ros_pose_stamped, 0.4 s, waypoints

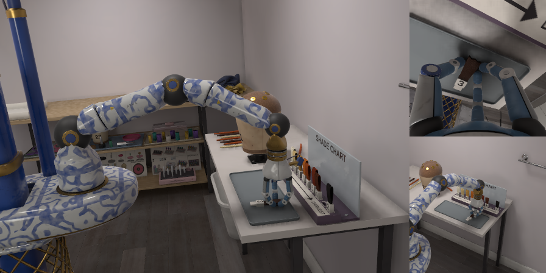R 646 -164 20, -2 5 -100, -26 -96 -4, 23, tips 0 -36 147, 10 6 147, -10 6 147. Camera 229 -1185 578, 19 94 -29, 97 -22 -8
pose: {position: {x: 0.6461, y: -0.1640, z: 0.0203}, orientation: {x: -0.991, y: 0.133, z: 0.011, w: 0.022}}
gripper: {position: 0.0234}
thumb: {thumb_x: 0.0000, thumb_y: -0.0355, thumb_z: 0.1473}
index: {index_x: 0.0102, index_y: 0.0060, index_z: 0.1467}
middle: {middle_x: -0.0102, middle_y: 0.0057, middle_z: 0.1465}

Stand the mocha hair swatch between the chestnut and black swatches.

pose: {position: {x: 0.6461, y: -0.1640, z: 0.0204}, orientation: {x: -0.991, y: 0.133, z: 0.009, w: 0.019}}
gripper: {position: 0.0193}
thumb: {thumb_x: 0.0000, thumb_y: -0.0289, thumb_z: 0.1471}
index: {index_x: 0.0102, index_y: 0.0057, index_z: 0.1467}
middle: {middle_x: -0.0103, middle_y: 0.0058, middle_z: 0.1466}
